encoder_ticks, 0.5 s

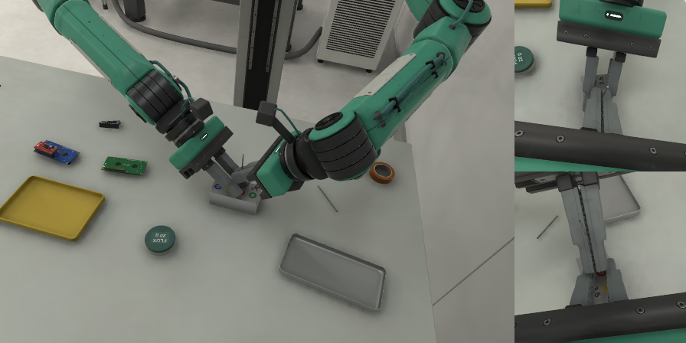R joints 68 26 -85 79 -83 29 -32, 710 38 53, 30 77 -57, 93 -36 0, 15. L joints 77 20 -86 54 124 -75 -86, 710 40 83, -25 -65 -72, -93 37 -1, 1. Torso joints 632. Camera 1122 73 552, -67 -1 -74, -13 99 10
2821,2341,1079,2947,1105,2380,1687,15,2923,2274,1073,2666,3461,1193,1069,1,632

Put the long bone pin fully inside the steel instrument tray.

2820,2338,1074,2943,1103,2383,1689,15,2932,2279,1080,2675,3464,1188,1077,0,633
